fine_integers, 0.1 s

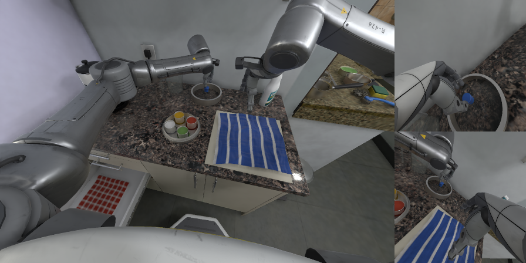R 551 -113 1086, 0 0 -100, 100 0 0, 104, tips 9 -10 133, 25 112 135, 7 113 135, -11 113 131. L 832 44 971, 0 0 -100, -97 24 0, 40, tips 14 -22 134, 25 -79 135, 7 -78 135, -11 -79 131. Base. Camera 133 9 1379, 63 8 -77, 13 -99 0
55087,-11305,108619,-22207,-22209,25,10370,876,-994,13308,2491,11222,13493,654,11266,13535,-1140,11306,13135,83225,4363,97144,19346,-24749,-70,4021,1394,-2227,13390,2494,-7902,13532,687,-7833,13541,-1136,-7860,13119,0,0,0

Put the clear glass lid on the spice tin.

55110,-11297,108604,-22215,-22218,22,10370,877,-993,13308,2491,11221,13493,655,11266,13535,-1140,11305,13136,83030,4558,94837,19350,-24753,-56,3482,1469,-2571,13388,2494,-7702,13532,687,-7733,13541,-1139,-7595,13120,1,0,1
